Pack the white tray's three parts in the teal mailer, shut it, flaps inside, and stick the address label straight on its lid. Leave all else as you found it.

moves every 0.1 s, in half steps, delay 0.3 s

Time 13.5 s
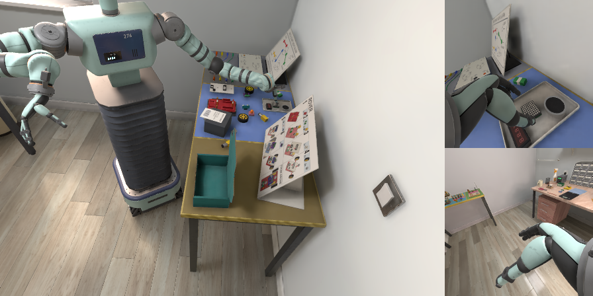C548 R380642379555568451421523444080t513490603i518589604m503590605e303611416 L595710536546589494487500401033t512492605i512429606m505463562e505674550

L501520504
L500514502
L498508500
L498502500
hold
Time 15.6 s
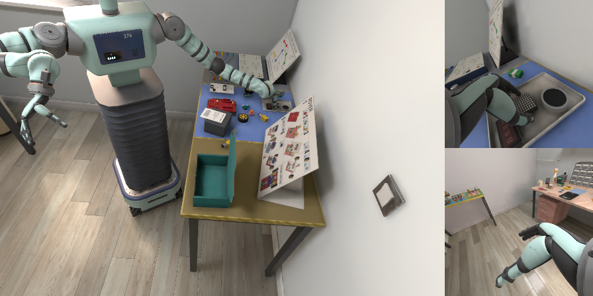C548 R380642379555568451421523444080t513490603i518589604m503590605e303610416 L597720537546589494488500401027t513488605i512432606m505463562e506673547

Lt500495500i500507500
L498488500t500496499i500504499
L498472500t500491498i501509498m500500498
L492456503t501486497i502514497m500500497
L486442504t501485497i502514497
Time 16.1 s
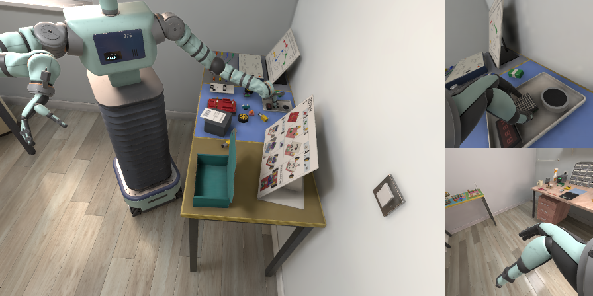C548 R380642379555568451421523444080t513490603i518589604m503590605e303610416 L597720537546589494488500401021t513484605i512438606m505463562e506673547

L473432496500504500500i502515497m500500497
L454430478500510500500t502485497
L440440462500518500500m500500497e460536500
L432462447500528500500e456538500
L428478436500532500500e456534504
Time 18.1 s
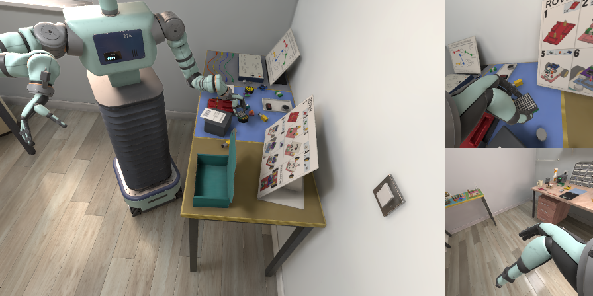C548 R380642379555568451421523444080t513490603i518589604m503590605e303611416 L538696482531588465424501435020t513483605i513439606m505462553e477693541

L442488420500528502500e501496451
L446486417498528502500e505494451
L449486416498528500500e509490448
L451484414498530500500e513486448
L455486414498530500500e519480447
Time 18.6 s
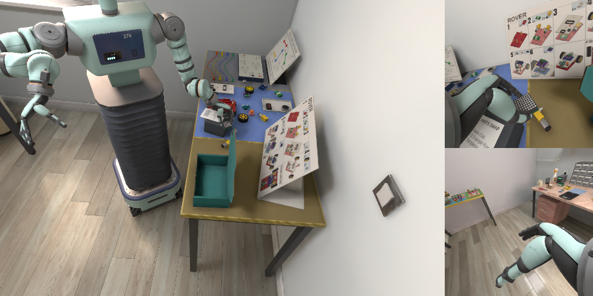C548 R380642378555568451421523444080t513490603i518589604m503590605e303610416 L521694460520589458410500456020t513483605i513439606m505462553e476693529

L463490410498530500500e525476448
L468494408500532502500e531470447
L472498405498534502500e537464448
L480502404498532500500e539460450
L486506405498532500500e537454448
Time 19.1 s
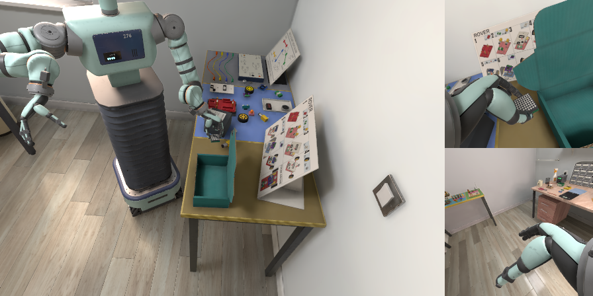C548 R380642378555568451421523444080t513490603i518589604m503590605e303610416 L506691432507588454401500485020t513483605i513439606m505462553e480689514

L490510404498534502500e535450448
L496514404498534502500e529448447
L502514413498530500500e521450448
L502512431498524500500
L503508449496518501500
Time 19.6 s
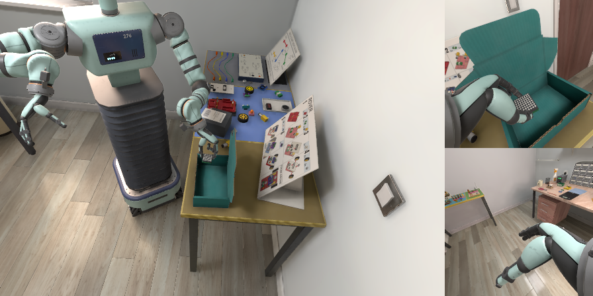C548 R380642378555568451421523444080t513490603i518589604m503590605e302610416 L501693404492589455401500516020t513483605i513439606m505462553e489677499

L503504467496512501500
L504500483498506502500
hold
L502496502
hold
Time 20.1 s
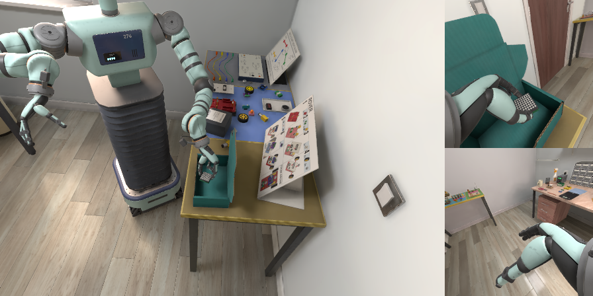C548 R380642378555568451421523444080t513490603i518589604m503590605e302610416 L501697387484588456406500535020t513483605i513439606m505462553e492667488

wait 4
L503498504
hold
hold
hold
L500512500
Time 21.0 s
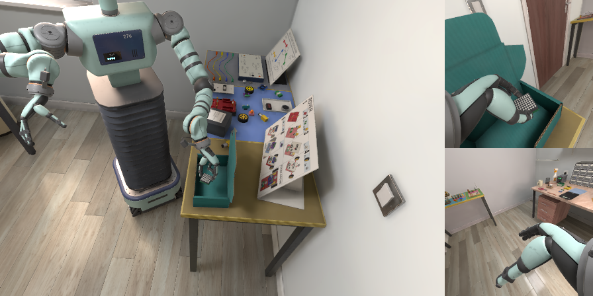C548 R380642378555568451421523444080t513490603i518589604m503590605e302610416 L501697385482588456407499537020t513483605i513439606m505462553e492667488

L501530494500502500500
L500542488
L502550488500500498500
L502552488
L501548490
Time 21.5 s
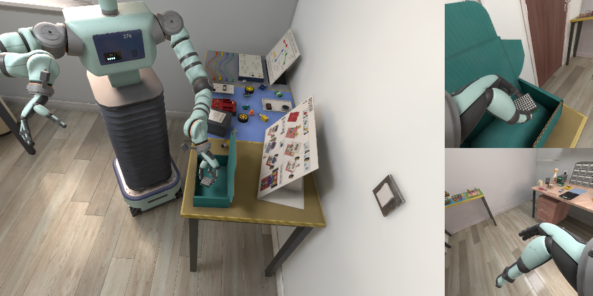C548 R380642378555568451421523444080t513490603i518589604m503590605e302610416 L501702384482588457407499538020t513483605i513439606m505462553e491667487

L503536493
L502524498
L500518500
L500516502
L500516502
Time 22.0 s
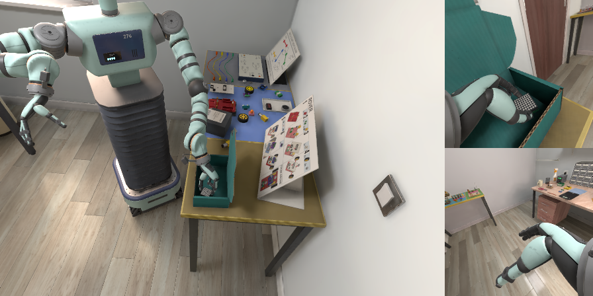C548 R380642378555568451421523444080t513490603i518589604m503590605e302610416 L502715380483588457407500538020t513483605i513439606m505462553e486666483

L500512502
L500504502
hold
L501498504
hold
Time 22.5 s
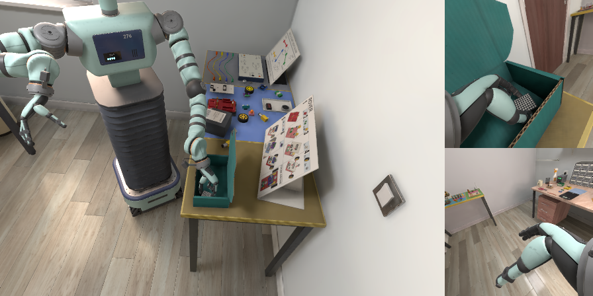C548 R380642378555568451421523444080t513490603i518589604m503590605e302610416 L502720380483588457407500537020t513483605i513439606m505462553e484666481

Lt501488498i501511498
Lt500496499i500504499
L501498504t500501500i500499500
Lt500501500i500499500
Lt500502500i500498500
L500496502t500502500i500498500
L500492502t500506500i500494500m500500501
L501478504t500506500i500494500m500501505
L501460506t500504500m500502506e520496509
L500442512m500501506e529498516
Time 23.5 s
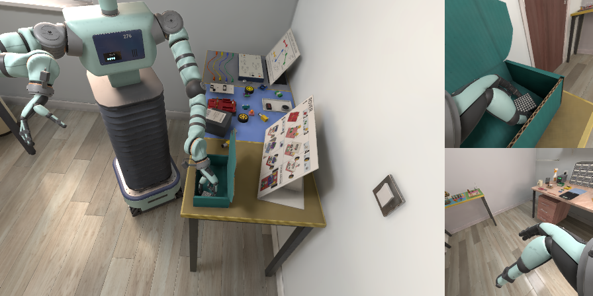C548 R380642378555568451421523444080t513490603i518589604m503590605e302610416 L502721380483588457407500537024t513486605i513436606m505462553e484666481

L497428523m500500505e530504524
L498418539500498500500
L498418557500492500500
L495440579500482500500m500500501
L494464598500474500500
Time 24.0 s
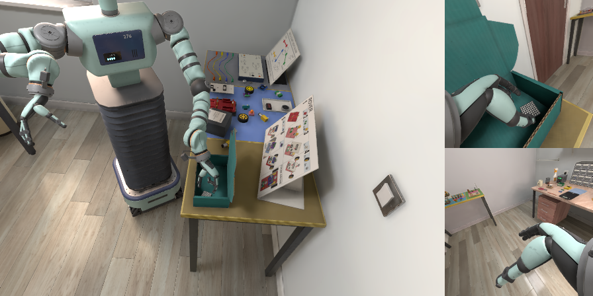C548 R380642378555568451421523444080t513490603i518589604m503590605e302610416 L502709382483588457407500537031t513491605i513431606m505464560e489666485

L497476606500470500500e487552563
L499480607500470500500e479550562
L504482609500468500500e468548559
L508486608500466500500e459546554
L515488607502466500500e455542551
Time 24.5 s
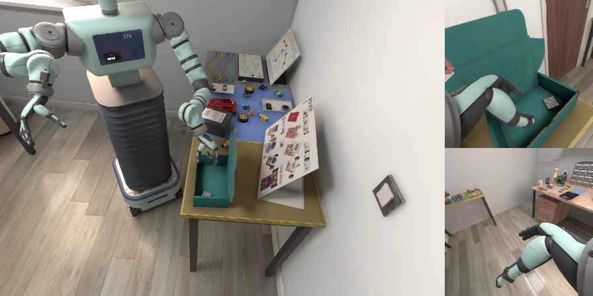C548 R380642378555568451421523444080t513490603i518589604m503590605e302610416 L500695404491588454402501520031t513491605i513431606m505464562e491678501

L523490606502464502500e453536549
L529494603502464502500e454530547
L533496602502464500500e458526546
L539496599502462500500e462522542
L543498599502462500500e467516539
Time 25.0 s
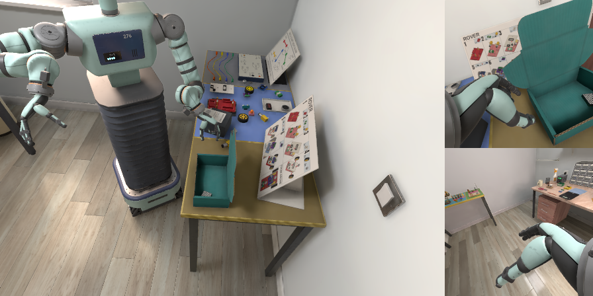C548 R380642378555568451421523444080t513490603i518589604m503590605e302610416 L503691433505588453401500490031t513491605i513431606m505464562e480690517

L545500599502462500500e471512539
L549500598500462500500
L552502594500462500500
L554502591502460500500e487504524
L558504591502460500500e495502523
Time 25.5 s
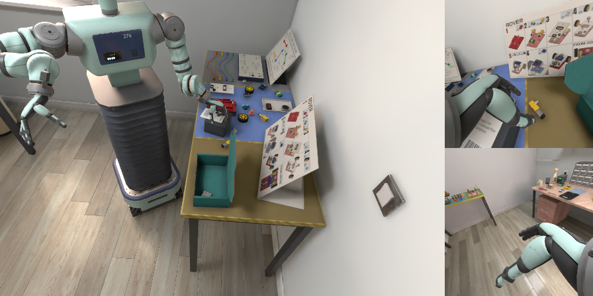C548 R380642378555568451421523444080t513490603i518589604m503590605e303610416 L513690461520588457410500457031t513491605i513431606m505464562e470695529

L561506588500462500500e499502522
L565506588502462500500e507500517
L569508585502462500500
L572510580500464500500
L574510576500464498500
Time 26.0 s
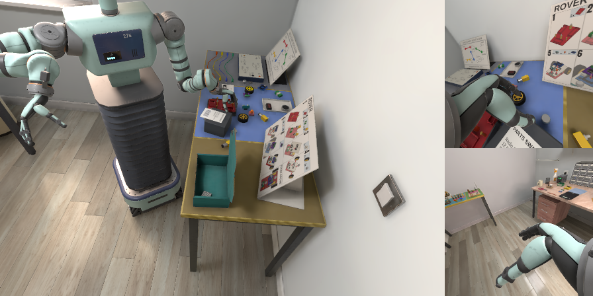C548 R380642378555568451421523444080t513490603i518589604m503590605e303611416 L528691486533588466430499429031t513491605i513431606m505464562e467696536

L577512572502464498500
L581514569502466500500e528492482
L584516567500466500500e536490481
L586518562500466500500e551482493
L587518558500468500500e560476497
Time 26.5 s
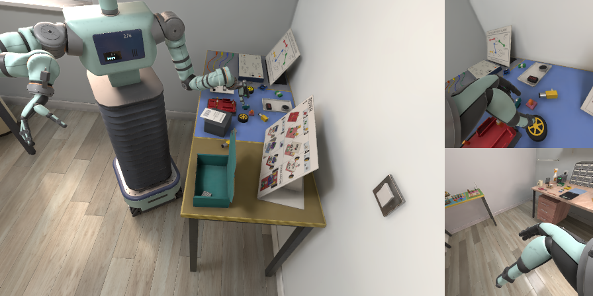C548 R380642379555568451421523444080t513490603i518589604m503590605e303610416 L548693508543588480458500409031t513491605i513431606m505464562e473694538

L584518552500470498500e559472489
L575516544500474498500e550474481
L559512534500480500500e542474486
L540508523500486500500
L524506513500492498500
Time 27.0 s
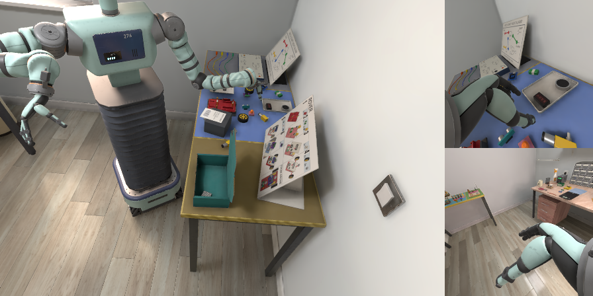C548 R380642379555568451421523444080t513490603i518589604m503590605e302610416 L571698525546588493487500401031t513491605i513431606m505464562e486689535

L511502508
hold
hold
hold
hold
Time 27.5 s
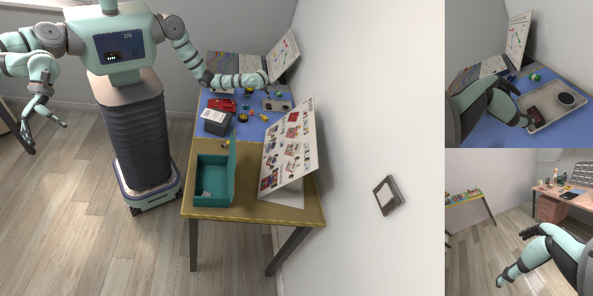C548 R380642379555568451421523444080t513490603i518589604m503590605e302610416 L581701531547588499498500400031t513491605i513431606m505464562e494684533

hold
L498498500
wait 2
L502514500500498500500t500503500i500496500
L508532501t500505500i500495500
L512544502500498500500
L512550502
L510544503
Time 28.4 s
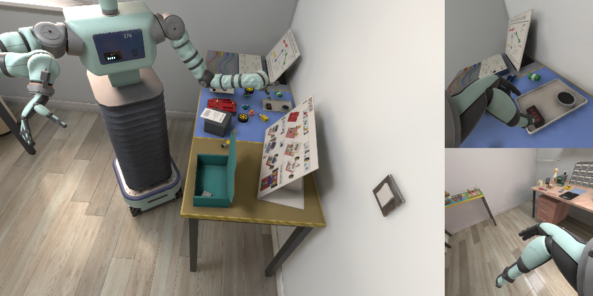C548 R380642379555568451421523444080t513490603i518589604m503590605e303610416 L582701531547588499498500400031t513491605i513430606m505464562e494684533

L508534503500500500500
L504526501e507496507
L499520504e503498510
L497510510e501500508
L498502514e499500508
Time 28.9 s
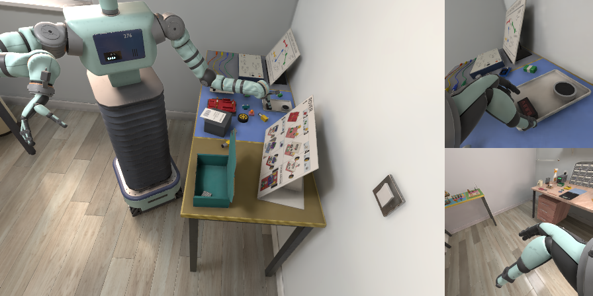C548 R380642379555568451421523444080t513490603i518589604m503590605e303610416 L585714531547588500500500400038t513496605i513426606m505464562e495683535

L500498516e499502510
L500498516e499502510
L499498518e499500510
L498498516e499500510
L499502510
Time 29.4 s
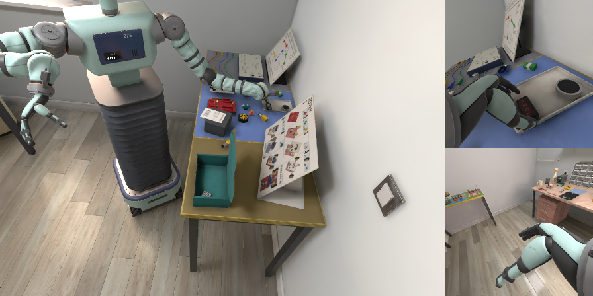C548 R380642379555568451421523444080t513490603i518589604m503590605e303610416 L585718533547588500500500400038t513496605i513426606m505464562e496683537

L499506506
L498504502
hold
hold
hold
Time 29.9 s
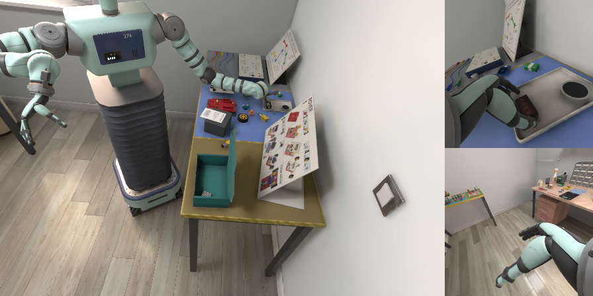C548 R380642379555568451421523444080t513490603i518589604m503590605e303610416 L585719537547588500500500400038t513496605i513426606m505464562e495684540

Lt500496500i500503500
L498498502
Lt500496500
Lt500496500i500503500
Li500503500
Lt500497500i500503500
